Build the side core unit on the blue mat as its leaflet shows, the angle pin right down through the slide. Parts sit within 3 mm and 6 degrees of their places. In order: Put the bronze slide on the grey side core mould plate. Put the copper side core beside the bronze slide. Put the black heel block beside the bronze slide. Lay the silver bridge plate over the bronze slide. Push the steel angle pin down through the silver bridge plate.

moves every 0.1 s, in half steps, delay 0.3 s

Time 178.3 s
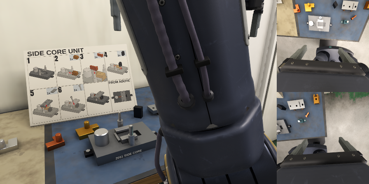C520 R584515415500600500592500540110e638464358 L503504365500600500592500540110e497463289

R500498497 L500498497
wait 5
B499496496
B497484484
B494468469
R513500501 L513498501 B492456457
B491452453
B492457458
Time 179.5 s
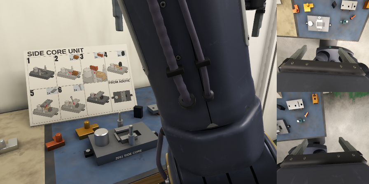C520 R588515415500600500593500538110e641464358 L506504366501600500592500538110e499463291

B494469469
B497485484
hold
hold
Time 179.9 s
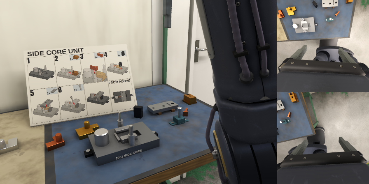C520 R623516417499600500597501526110e666464352 L536504379500600500597501526110e517463304

hold
hold
hold
hold
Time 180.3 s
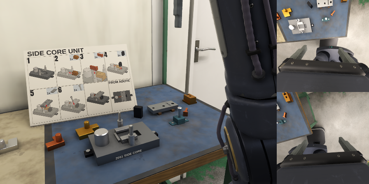C520 R628515416500600500597500523110e671464351 L539504380500600500597500523110e521463307

hold
L503508508500500500460
L506520522500498500460
L510538545500496500460
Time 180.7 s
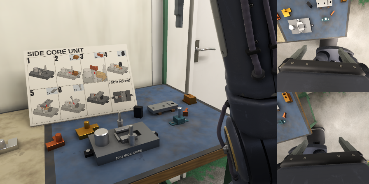C520 R629515416500600500597500523110e671464351 L540504381500600500597500523110e521463307

L515554563
L518570580500496500500
L522578591503494500460
L523580595503494500466
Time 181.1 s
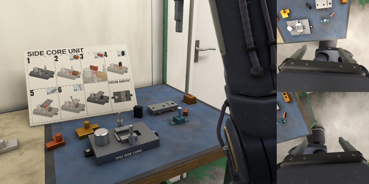C520 R629515416500600500597500523110e671464351 L541509386500600499597500525110e522463311

L523580595503496500500
L522580594501494501500
L522582597501494501500
L523582598501494499500
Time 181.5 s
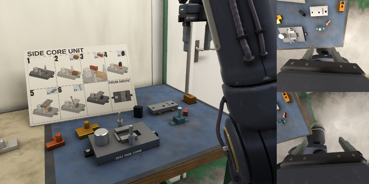C520 R629515416500600500597500523110e671464351 L546525405500600499596500528053e525464330

L523582598501494499500
L523582598503494500500
L522584597503496500500
L520584593503496500500
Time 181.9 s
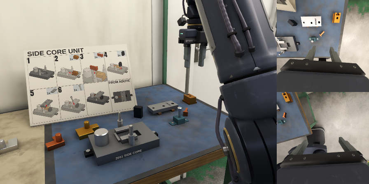C520 R629515416500600500597500523110e671464351 L551543425500600499595501532048e531471351

L518588586503494500500
L515578563
L510568539
L505552521
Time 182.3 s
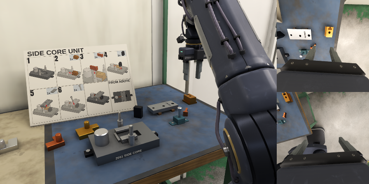C520 R629515416500600500597500523110e671464351 L555561446500600499594501535048e538485372

L500534508
L499514501
hold
hold
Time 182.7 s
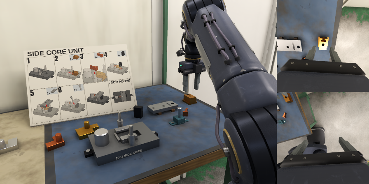C520 R629515416500600500597500523110e671464351 L558576456500600499593500537048e542497382

hold
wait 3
L500498497
hold
L500498497
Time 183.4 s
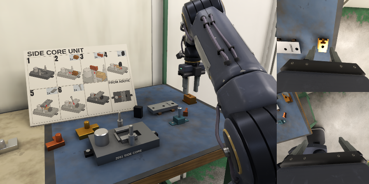C520 R629515416500600500597500523110e671464351 L558578456500600500593500537048e542498382

hold
L500498497
L500500497
L500510497
L499520499
L499522499
L499520499
L500518497
L500518497500498500460
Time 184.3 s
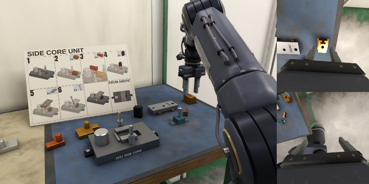C520 R629515416500600500597500523110e671464351 L558580456500600500593500537048e542499383

L499512499500498500460
L499506499500500500460
hold
L500498497500500500463
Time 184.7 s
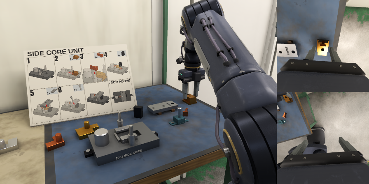C520 R629515416500600500597500523110e671464351 L558585456500600500593500538048e542500384

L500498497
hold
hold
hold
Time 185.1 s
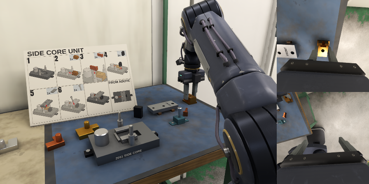C520 R629515416500600500597500523110e671464351 L558586456500600500593500538032e542501384

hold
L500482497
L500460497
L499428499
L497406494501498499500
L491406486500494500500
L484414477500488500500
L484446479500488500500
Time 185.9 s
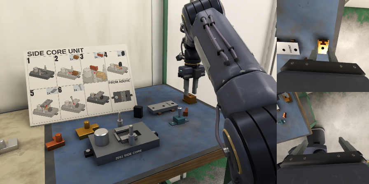C520 R629515416500600500597500523110e671464351 L558578456500600500593500538033e542498382

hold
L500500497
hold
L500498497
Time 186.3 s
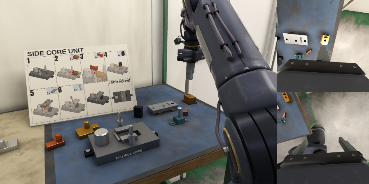C520 R629515416500600500597500523110e671464351 L556561454500600501590499543000e541490377

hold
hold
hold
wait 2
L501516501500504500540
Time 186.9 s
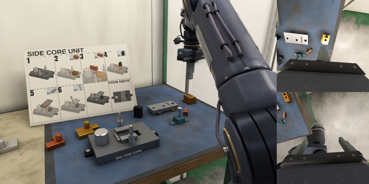C520 R629515416500600500597500523110e671464351 L555561453500600500590500544000e541490377

L506536505500508500540
L510560510500512500540
L510572512500512500540
L507564510500510500540
L503540506500506500539
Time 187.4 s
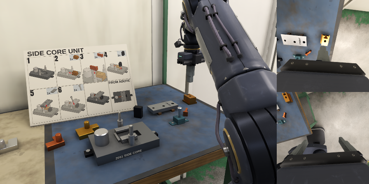C520 R629515416500600500597500523110e671464351 L556566454500600500591500541000e541492378

L500518500
L500506497
hold
hold
